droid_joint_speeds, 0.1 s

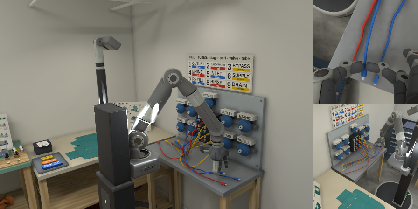R joints 30 26 -3 121 -2 34 -75, 462 -247 53, 7 -1 -100, 88 48 6, 4, tips 0 -17 158, 30 94 176, 0 10 160, -30 95 176. Torso joints 722. Base. Camera -611 -1155 810, 56 80 -23, 81 -58 -4

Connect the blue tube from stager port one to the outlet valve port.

[0.41, -0.34, 0.45, 0.00, 0.18, 0.32, -0.88, 1.00, 0.000, 0.000, 0.000, 0.000, 0.000, 0.000, 0.000, 0.000, 0.000, 0.000, 0.000, 0.000, -0.001, 0.000, 0.000, 0.00]
